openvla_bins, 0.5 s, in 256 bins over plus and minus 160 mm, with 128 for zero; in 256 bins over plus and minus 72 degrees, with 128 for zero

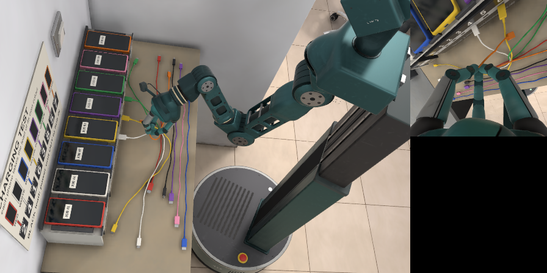R -168 -22 1234, -48 57 67, 74 -14 65, 0, tips 0 -8 154, 7 4 154, -4 3 154. Base. Camera 1228, 17 -47 -87

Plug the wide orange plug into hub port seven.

134 126 103 130 120 116 0 128 128 128 128 128 128 128 128 128 128 128 128
